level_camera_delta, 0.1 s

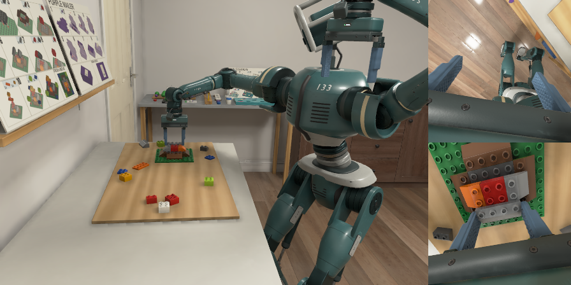R -161 445 1441, 0 100 0, -99 0 -12, 62. L 307 74 801, 0 100 0, -58 0 82, 110. Base. Camera 1310, 1 29 96, 100 -3 0

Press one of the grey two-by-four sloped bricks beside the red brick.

R500510500500500500487
